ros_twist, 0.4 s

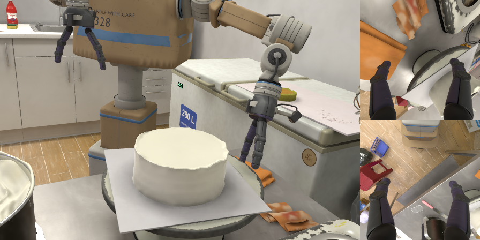R 347 7 1074, 0 0 -100, 0 100 0, 126, tips 0 -74 146, 0 74 147. L 479 525 940, 45 -8 -89, 87 23 42, 126, tips 0 75 146, 0 -74 147. Camera 1149 550 1281, -89 -26 -37, -30 95 7

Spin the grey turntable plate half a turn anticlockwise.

right_twist: {linear: {x: 0.000, y: 0.000, z: 0.000}, angular: {x: 0.00, y: 0.00, z: 0.00}}
right_gripper: {position: 0.126}
right_thumb: {thumb_x: 0.000, thumb_y: 0.000, thumb_z: 0.000}
right_index: {index_x: 0.000, index_y: 0.000, index_z: 0.000}
left_twist: {linear: {x: 0.002, y: 0.001, z: -0.042}, angular: {x: 0.00, y: 0.00, z: 0.00}}
left_gripper: {position: 0.126}
left_thumb: {thumb_x: 0.000, thumb_y: 0.000, thumb_z: 0.000}
left_index: {index_x: 0.000, index_y: 0.000, index_z: 0.000}
